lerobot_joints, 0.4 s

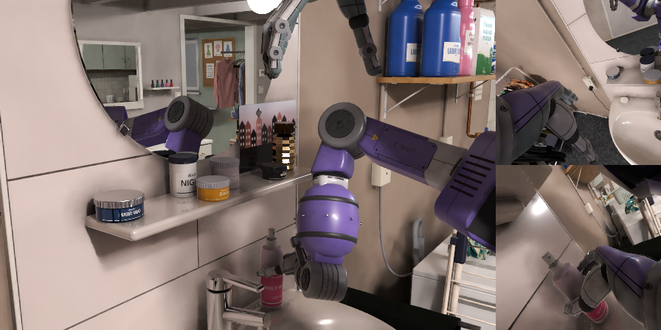R joints -36 135 6 122 -130 99 65, 388 -510 997, 64 -68 -36, -72 -69 0, 67, tips 15 5 125, 21 87 126, 4 87 125, -12 87 122. L joints 163 7 -76 68 96 -109 63, 418 -41 1437, 0 0 -100, -100 0 0, 96, tips 15 12 123, 21 -106 124, 4 -106 125, -13 -107 122. Torso joints 456. Camera 574 512 1436, -12 -97 -20, -99 13 -1
{"right_j1.pos": -36.0, "right_j2.pos": 135.0, "right_j3.pos": 5.8, "right_j4.pos": 122.0, "right_j5.pos": -130.3, "right_j6.pos": 98.8, "right_j7.pos": 65.2, "right_grip.pos": 70, "right_thumb_x.pos": 15.2, "right_thumb_y.pos": 4.8, "right_thumb_z.pos": 124.5, "right_index_x.pos": 20.7, "right_index_y.pos": 86.7, "right_index_z.pos": 125.7, "right_middle_x.pos": 4.1, "right_middle_y.pos": 86.9, "right_middle_z.pos": 125.4, "right_ring_x.pos": -12.4, "right_ring_y.pos": 87.4, "right_ring_z.pos": 121.7, "left_j1.pos": 162.7, "left_j2.pos": 7.0, "left_j3.pos": -75.6, "left_j4.pos": 67.7, "left_j5.pos": 96.0, "left_j6.pos": -109.3, "left_j7.pos": 63.5, "left_grip.pos": 100, "left_thumb_x.pos": 15.0, "left_thumb_y.pos": 12.0, "left_thumb_z.pos": 123.1, "left_index_x.pos": 21.1, "left_index_y.pos": -105.7, "left_index_z.pos": 124.2, "left_middle_x.pos": 4.0, "left_middle_y.pos": -106.2, "left_middle_z.pos": 125.3, "left_ring_x.pos": -12.5, "left_ring_y.pos": -106.9, "left_ring_z.pos": 121.5, "t1.pos": 455.5}

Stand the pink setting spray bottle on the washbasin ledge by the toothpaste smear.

{"right_j1.pos": -35.2, "right_j2.pos": 135.8, "right_j3.pos": 9.3, "right_j4.pos": 131.2, "right_j5.pos": -124.3, "right_j6.pos": 106.5, "right_j7.pos": 71.5, "right_grip.pos": 78, "right_thumb_x.pos": 15.2, "right_thumb_y.pos": 2.3, "right_thumb_z.pos": 124.5, "right_index_x.pos": 20.7, "right_index_y.pos": 91.5, "right_index_z.pos": 125.7, "right_middle_x.pos": 4.1, "right_middle_y.pos": 91.7, "right_middle_z.pos": 125.4, "right_ring_x.pos": -12.4, "right_ring_y.pos": 92.2, "right_ring_z.pos": 121.7, "left_j1.pos": 162.7, "left_j2.pos": 7.1, "left_j3.pos": -75.6, "left_j4.pos": 67.7, "left_j5.pos": 96.0, "left_j6.pos": -109.3, "left_j7.pos": 63.5, "left_grip.pos": 100, "left_thumb_x.pos": 15.0, "left_thumb_y.pos": 12.0, "left_thumb_z.pos": 123.1, "left_index_x.pos": 21.1, "left_index_y.pos": -105.7, "left_index_z.pos": 124.2, "left_middle_x.pos": 4.0, "left_middle_y.pos": -106.2, "left_middle_z.pos": 125.3, "left_ring_x.pos": -12.5, "left_ring_y.pos": -106.9, "left_ring_z.pos": 121.5, "t1.pos": 455.6}
